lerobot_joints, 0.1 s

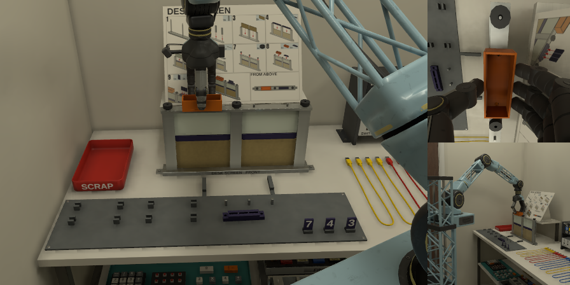R joints -13 49 -24 75 20 58 13, 878 -19 254, 4 -2 -100, 90 -44 5, 41, tips 0 -34 176, 30 31 178, 0 31 178, -30 31 178. Torso joints 568. Base. Camera -116 449 761, 76 -39 -52, -46 -89 -1
{"j1.pos": -12.9, "j2.pos": 48.6, "j3.pos": -23.9, "j4.pos": 75.3, "j5.pos": 19.9, "j6.pos": 57.6, "j7.pos": 12.5, "grip.pos": 27, "thumb_x.pos": 0.0, "thumb_y.pos": -33.7, "thumb_z.pos": 175.8, "index_x.pos": 30.3, "index_y.pos": 30.6, "index_z.pos": 178.4, "middle_x.pos": 0.0, "middle_y.pos": 30.8, "middle_z.pos": 177.9, "ring_x.pos": -30.3, "ring_y.pos": 30.9, "ring_z.pos": 178.1, "t1.pos": 568.2, "forward.pos": 0.0, "left.pos": 0.0, "turn_left.pos": 0.0}

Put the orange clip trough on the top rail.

{"j1.pos": -13.0, "j2.pos": 47.9, "j3.pos": -24.1, "j4.pos": 75.0, "j5.pos": 19.7, "j6.pos": 58.5, "j7.pos": 12.7, "grip.pos": 28, "thumb_x.pos": 0.0, "thumb_y.pos": -33.9, "thumb_z.pos": 175.5, "index_x.pos": 30.3, "index_y.pos": 30.8, "index_z.pos": 178.3, "middle_x.pos": 0.0, "middle_y.pos": 31.2, "middle_z.pos": 177.7, "ring_x.pos": -30.3, "ring_y.pos": 31.2, "ring_z.pos": 177.9, "t1.pos": 568.3, "forward.pos": 0.0, "left.pos": 0.0, "turn_left.pos": 0.0}
